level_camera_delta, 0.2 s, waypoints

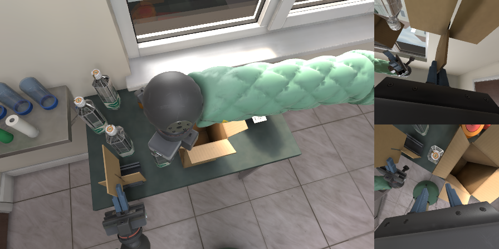R -14 477 154, 0 100 0, 50 0 86, 44. L -175 598 68, -20 -64 74, -97 0 -26, 2. Base. Camera 805, 3 91 40, 100 -3 0

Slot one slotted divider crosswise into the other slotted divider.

R500500500 L500538500500500500498 B500500500
